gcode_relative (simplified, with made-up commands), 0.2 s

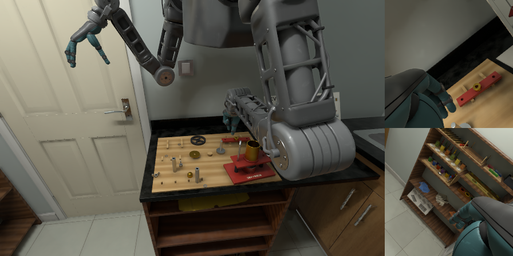R 412 -206 1342, 0 0 -100, 100 0 0, 96, tips 15 -12 123, 21 106 124, 4 106 125, -13 107 122. L -111 -11 1035, 0 0 -100, 34 94 0, 28, tips 15 -25 124, 23 -67 125, 6 -67 125, -10 -40 66. Base. Camera 295 580 1465, -29 -81 -51, -94 35 -2

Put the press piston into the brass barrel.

T2 G91 G1 X8.5 Y-28.2 Z-29.4 A0.2 B-0.1 C0.0 S22.7
T2 M100 (thumb) 0.0 -1.9 -0.1
T2 M100 (index) 0.0 2.4 -0.2
